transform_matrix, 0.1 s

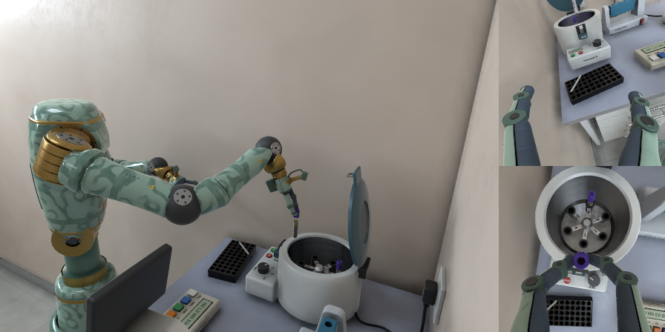R 559 -229 242, 36 -25 -90, -54 -84 1, 10, tips 0 -11 96, 0 10 97. L 336 70 187, 58 -73 -36, -81 -50 -30, 83, tips 0 50 96, 0 -49 97. Camera 224 -935 628, 27 91 -33, 96 -28 1
right matrix: 0.761 -0.537 0.365 0.559 -0.476 -0.844 -0.248 -0.229 0.441 0.015 -0.897 0.242; gripper: 0.010; thumb: 0.000 -0.011 0.096; index: 0.000 0.010 0.097
left matrix: -0.039 -0.811 0.583 0.336 -0.462 -0.503 -0.731 0.070 0.886 -0.298 -0.355 0.187; gripper: 0.083; thumb: 0.000 0.050 0.096; index: 0.000 -0.049 0.097

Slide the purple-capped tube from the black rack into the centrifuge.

right matrix: 0.739 -0.574 0.351 0.575 -0.511 -0.819 -0.263 -0.240 0.439 0.015 -0.898 0.217; gripper: 0.000; thumb: 0.000 -0.001 0.092; index: 0.000 -0.004 0.090
left matrix: -0.040 -0.811 0.583 0.336 -0.462 -0.502 -0.731 0.070 0.886 -0.299 -0.355 0.187
